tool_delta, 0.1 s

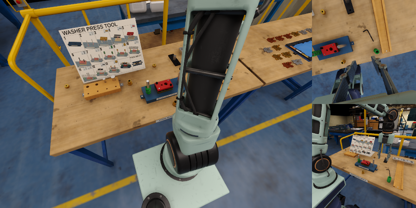R 261 402 488, -1 100 0, 94 0 34, 55. Base. Camera 624, 0 85 53, 100 0 0

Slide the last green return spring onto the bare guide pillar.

R490546523499500500500
